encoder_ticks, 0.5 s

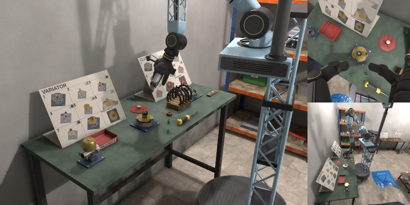R joints 4 42 29 143 31 -31 63, 514 200 217, 38 17 -91, 20 -98 -10, 50, tips 0 -38 160, 30 124 157, 0 36 162, -30 125 157. Torso joints 742. Camera -128 1570 832, 38 -82 -42, -91 -42 0
2091,2532,2382,3671,2405,1697,2765,50,0,-38,160,30,124,157,0,36,162,-30,125,157,742

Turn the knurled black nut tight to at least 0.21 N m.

done
